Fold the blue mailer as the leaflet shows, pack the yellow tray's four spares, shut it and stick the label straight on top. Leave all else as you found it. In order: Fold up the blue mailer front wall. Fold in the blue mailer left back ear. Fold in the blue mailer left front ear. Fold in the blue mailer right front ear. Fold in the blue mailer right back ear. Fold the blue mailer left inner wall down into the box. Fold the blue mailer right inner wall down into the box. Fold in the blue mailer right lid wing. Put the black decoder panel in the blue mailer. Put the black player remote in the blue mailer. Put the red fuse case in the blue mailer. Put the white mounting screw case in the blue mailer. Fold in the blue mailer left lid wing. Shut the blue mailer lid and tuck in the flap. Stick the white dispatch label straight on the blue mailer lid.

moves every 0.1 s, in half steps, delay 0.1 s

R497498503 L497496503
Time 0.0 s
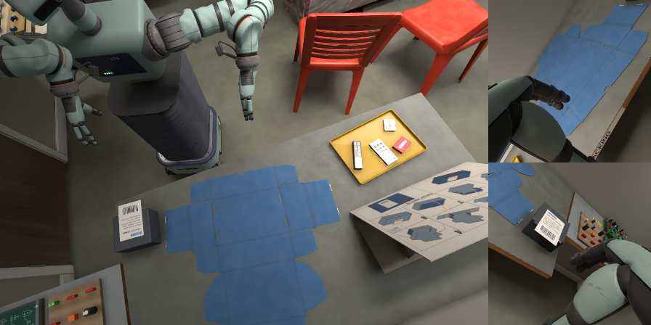C568 R374645341500600500502500400080t513490603i518589604m503590605e300588355 L488655360500600500497500600081t513510603i518411604m503410605e500640450

R497492503 L497492503
R499482504e501480510 L499482504e500480503
R499470504499500499500e503462517 L499470504499500499500e501464507
R497458506497500500500e501452521 L497458506e504450507
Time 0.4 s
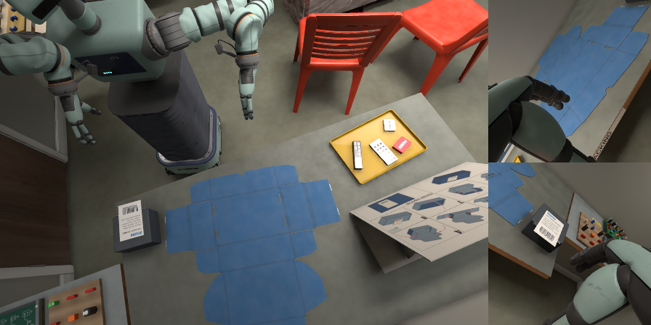C568 R374642341500600500502500400080t513490603i518589604m503590605e300586356 L488652360500600500497500600081t513510603i518411604m503410605e500638450

R497452506e501450521 L497450506e504446504
R499448504e500450523 L497448503499500501500e504446501
R497454500e500454520 L497454500e504450501
R497462500e500458514 L497460500e504454501
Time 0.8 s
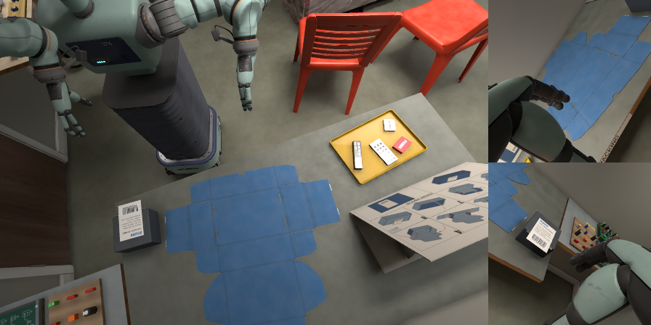C568 R374632342500600499503499400080t513490603i518589604m503590605e300574361 L487642361499600499497501600081t513510603i518411604m503410605e500626451

R499460501e501458513 L499458501e504452501
R499458501e503456514 L499456501e504452501
R497458503e501456516 L497456503e503452500
R497460503e501460513 L497460503e503454500
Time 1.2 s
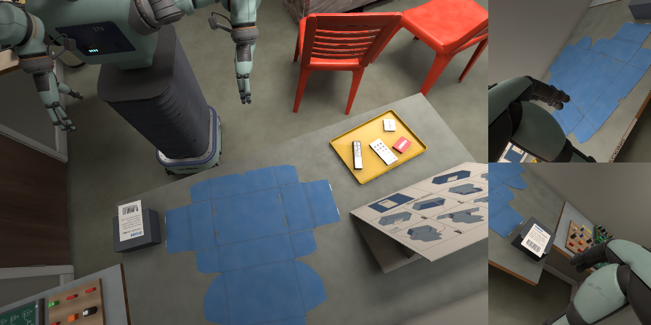C568 R374623342500600499502499400080t513490603i518589604m503590605e300564365 L488633360499600499497501600081t513510603i518411604m503410605e501616452

R497464500e501462510 L499462501e503456500
R497462500e503460511 L499460501e503456500
R499458501e501458513 L499458501e503454500
R497458503e503458511 L497458503e503454500
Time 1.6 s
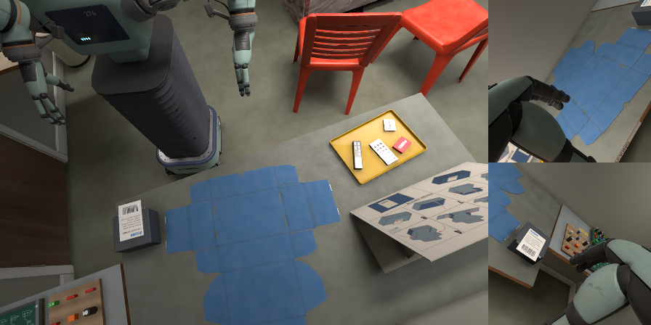C568 R374615342500600499503499400080t513490603i518589604m503590605e300555368 L488624360499600499497501600081t513510603i518411604m503410605e502606452

R497458503e503458511 L497456503e501454499
R497462500e504460510 L497458500e503456497
R497462500e503460509 L497460500501500499500e503456497
R499458501501500499500e504458510 L497458500e501454499
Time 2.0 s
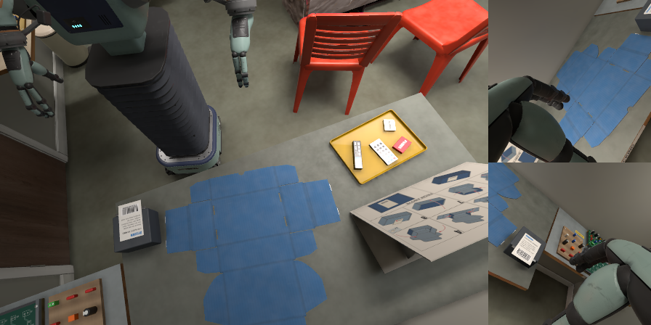C568 R374606341500600499502499400080t513490603i518589604m503590605e301545371 L488616360499600499497501600081t513510603i518411604m503410605e502596452

R499462501e504458510 L497460500e501458499
R497468500e506462506 L499468501e501464501
R497478500e506470503 L499478501e501472501
Re504484501 L497488503500500500500
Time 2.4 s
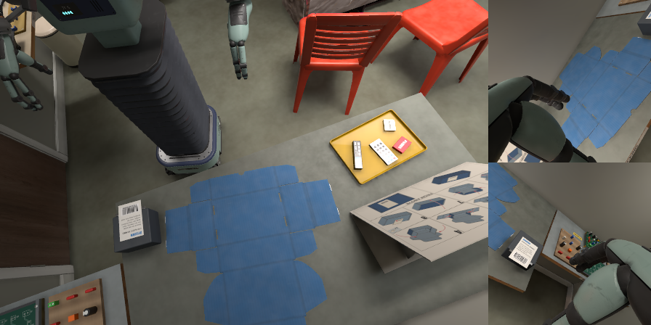C568 R374599341500600500502500400080t513490603i518589604m503590605e301536373 L488608360500600500497500600081t513510603i518411604m503410605e502586452

hold
hold
hold
hold
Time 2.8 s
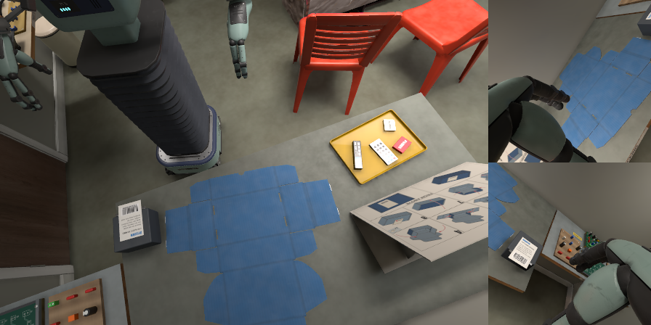C568 R374599341500600500502500400080t513490603i518589604m503590605e301534373 L488608360500600500497500600081t513510603i518411604m503410605e502584452

L497494503
B502503501
B506508503
B511515505
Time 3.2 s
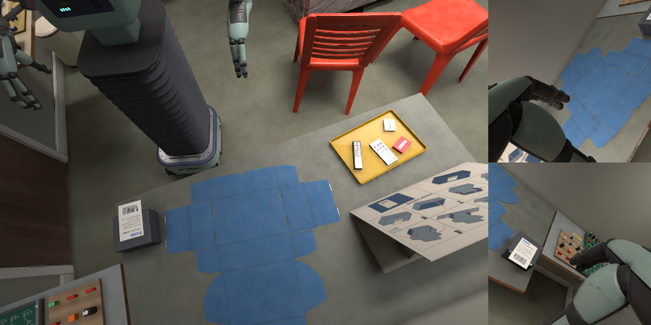C568 R375598341500600499503499400080t513490603i518589604m503590605e302534373 L488608360500600500497500600081t513510603i518411604m503410605e503584452

B515523507
R509498494 B520530509
B524535511
B528540513
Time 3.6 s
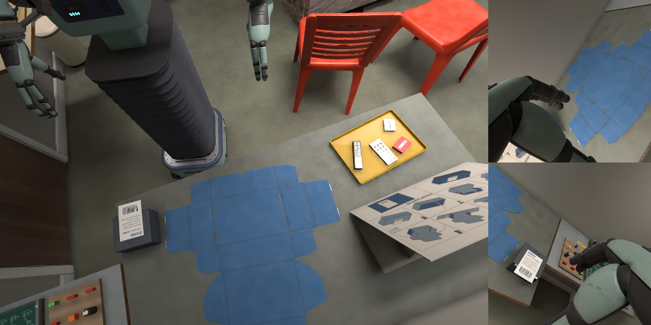C568 R388598334500600499505499400080t513490603i518589604m503590605e313534365 L501608356500600500495500600081t513510603i518411604m503410605e512584448

B530545514
B533549515
B535553517
B537555518
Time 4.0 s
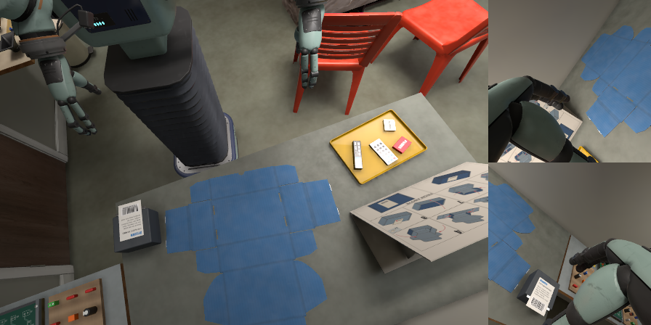C568 R415598321500600500510500400080t513490603i518589604m503590605e337534350 L526608348500600500490500600081t513510603i518411604m503410605e532584442

B538556518
B538557518
L497496503 B538557518
B538555517
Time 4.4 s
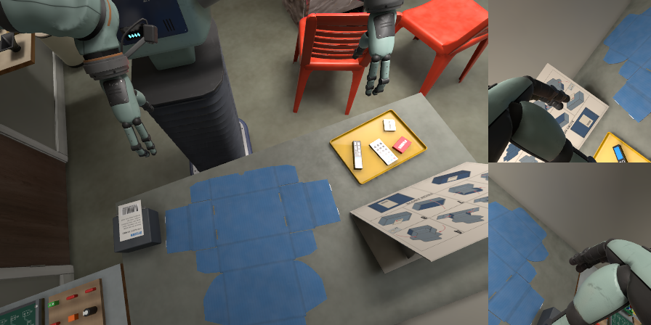C568 R448599308500600500515500401080t513490603i518589604m503590605e367534333 L558608341500600500485500599081t513510603i518411604m503410605e557584435

B536553517
B533550516
B531546514
B528542513
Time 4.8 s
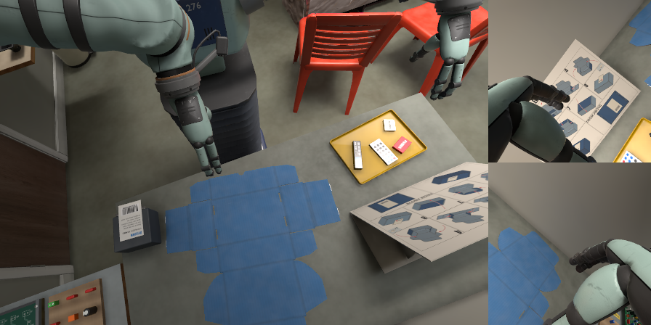C568 R478599297500600500520500402080t513490603i518589604m503590605e397534318 L587608336500600500480500598081t513510603i518411604m503410605e582585430

B525536512
B521530510
B517524508
B512518505
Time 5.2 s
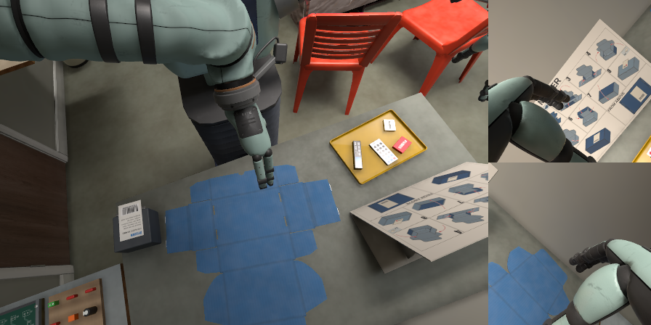C568 R499599291500600500524500403080t513490603i518589604m503590605e418534308 L606608334499600500476500597081t513510603i518411604m503410605e599585427

B507511503
hold
hold
hold
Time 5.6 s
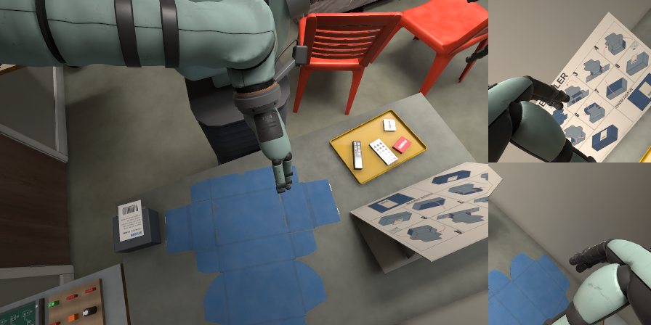C568 R504598290500600500524500403080t513490603i518589604m503590605e425534305 L611608333500600500476500597081t513510603i518411604m503410605e604585427

hold
hold
hold
hold
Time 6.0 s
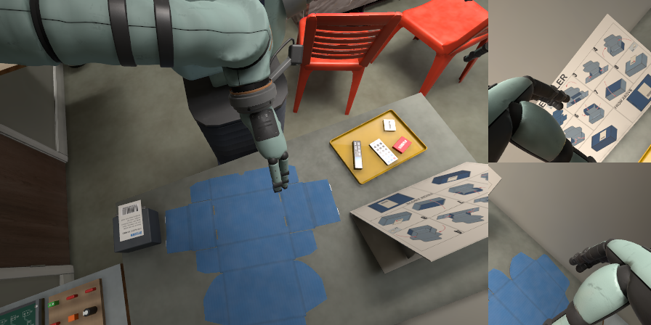C568 R503598290500600500524500403080t513490603i518589604m503590605e425534305 L610608333500600500476500597081t513510603i518411604m503410605e604584427

hold
hold
hold
hold
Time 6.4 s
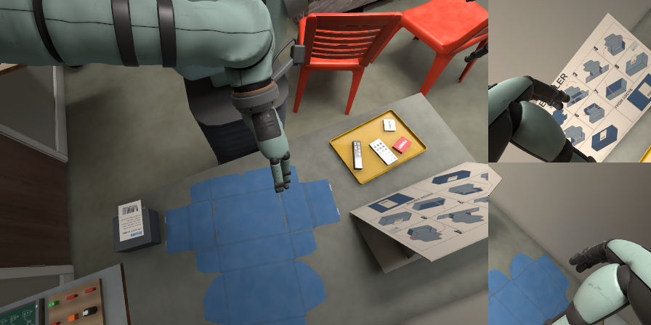C568 R504598290500600500524500403080t513490603i518589604m503590605e425534305 L610608333500600500476500597081t513510603i518411604m503410605e604584427

R501502504503500500500
R506508514510498499500
R508516526518494493500e499512490
R512522538528492489500e497518486
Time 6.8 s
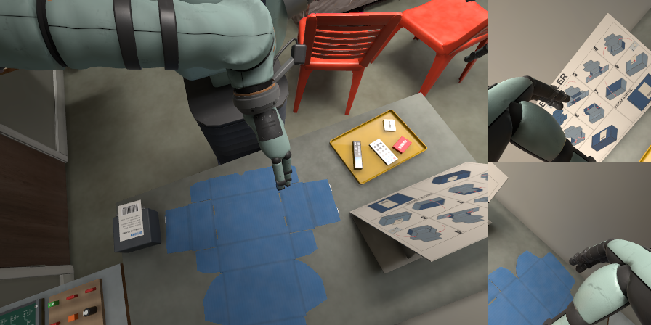C568 R505600292501600505525505403080t513490603i518589604m503590605e426535305 L610608333500600500476500597081t513510603i518411604m503410605e604584427

R519526551538490488500e497526480
R526524564547488482500e499536476
R532518575555490476500e495542472
R539506582565492469500e492550469
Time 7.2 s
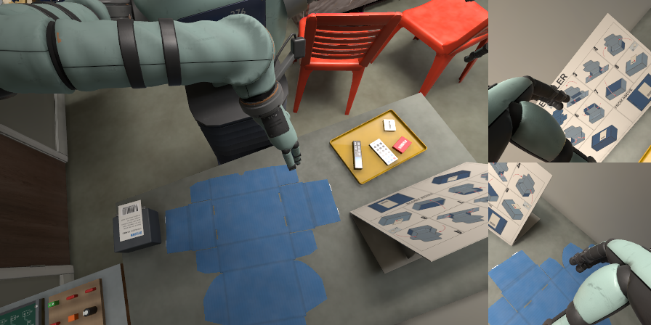C568 R511606305511593536535530411080t513490603i518589604m503590605e425540301 L610608333500600500476500597081t513510603i518411604m503410605e604585427

R546488587574496464500e490558467
R549464584580502458500e490566467
R550438568585508450500e483570469
R551416543590518446500e482578470
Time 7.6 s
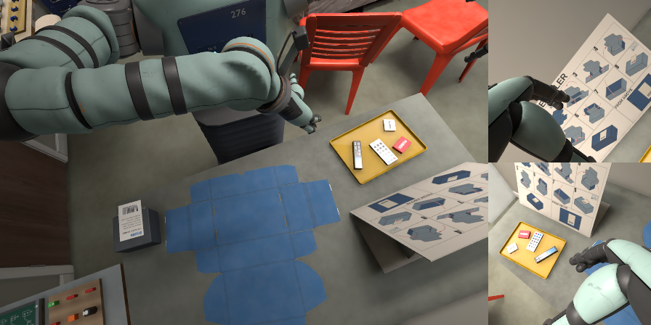C568 R522600325532553578549561438080t513490603i518589604m503590605e423552294 L610608333500600500476500597081t513510603i518411604m503410605e604585427

R547398507595530446500e479586473
R538392465598542449500e478592477
R526400415599552453500e473600481
R511420371599562458500e472600488
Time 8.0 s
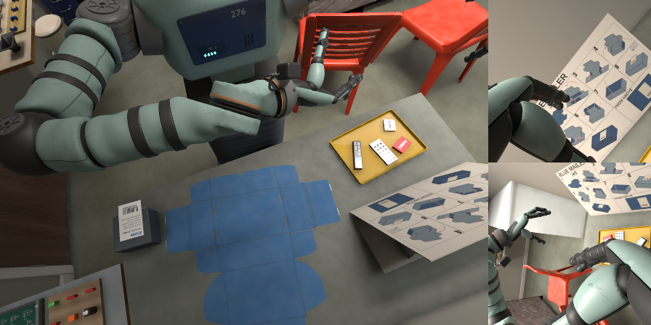C568 R533576323559476577565571472080t513490603i518589604m503590605e419569288 L610608333500600500476500597081t513510603i518411604m503410605e604585427

R493458336601570468500e470602495
R472500314603576480500e469598503
R451550310606576491500e470600510
R434596321609570502500e470602518
